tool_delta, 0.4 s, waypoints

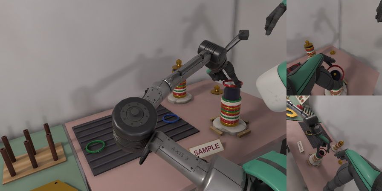R 446 142 713, 1 100 0, -81 1 58, 96, tips 15 -12 123, 21 106 124, 4 106 125, -13 107 122, -28 104 102. L 299 310 756, 56 82 9, 6 7 -100, 66, tips 18 -12 126, 23 -97 127, 2 -89 126, -10 -40 66, -21 -39 59. Base. Camera 507, -4 41 91, 100 9 0

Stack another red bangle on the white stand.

R500500500 L477504533500500500485t500495500i501496499m500506500r500499500l500500500 B500500500
